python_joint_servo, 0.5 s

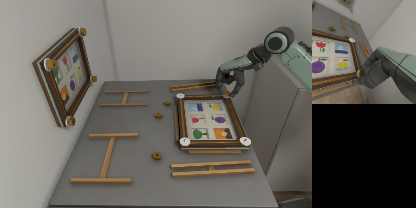R joints -7 3 122 -1 -86 1, 567 81 832, 3 0 -100, 99 11 3, 17, tips 20 32 148, 20 81 150, 8 54 87, -13 48 79. Torso joints 583. Base. Camera 186 765 1306, 63 -52 -58, -66 -75 -4
arm.servo_j([-0.129, 0.060, 2.122, -0.010, -1.509, 0.012])
arm.gripper.move(0.017)
arm.move_thumb(0.020, 0.032, 0.148)
arm.move_index(0.020, 0.081, 0.150)
arm.move_middle(0.008, 0.054, 0.087)
arm.move_ring(-0.013, 0.048, 0.079)
torso.move(0.583)
base.move(0.000, 0.000, 0.000)

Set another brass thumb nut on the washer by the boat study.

arm.servo_j([-0.242, 0.185, 2.059, -0.126, -1.580, 0.159])
arm.gripper.move(0.018)
arm.move_thumb(0.020, 0.030, 0.148)
arm.move_index(0.020, 0.082, 0.150)
arm.move_middle(0.008, 0.053, 0.088)
arm.move_ring(-0.013, 0.048, 0.080)
